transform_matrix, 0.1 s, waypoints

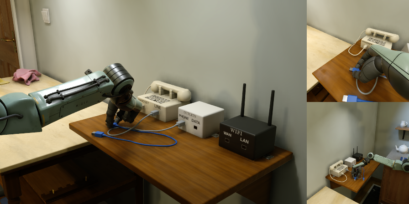R 611 96 18, -6 50 -87, 99 11 0, 2, tips 21 41 148, 21 71 149, 8 53 76, -14 51 68. Camera -55 -674 424, 71 63 -32, 66 -75 -1
matrix: -0.097 0.994 -0.057 0.611 0.861 0.113 0.495 0.096 0.498 -0.001 -0.867 0.018; gripper: 0.002; thumb: 0.021 0.041 0.148; index: 0.021 0.071 0.149; middle: 0.008 0.053 0.076; ring: -0.014 0.051 0.068

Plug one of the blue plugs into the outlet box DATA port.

matrix: -0.092 0.994 -0.058 0.610 0.862 0.108 0.495 0.096 0.498 -0.004 -0.867 0.023; gripper: 0.000; thumb: 0.021 0.056 0.143; index: 0.024 0.057 0.145; middle: 0.008 0.054 0.076; ring: -0.014 0.052 0.067
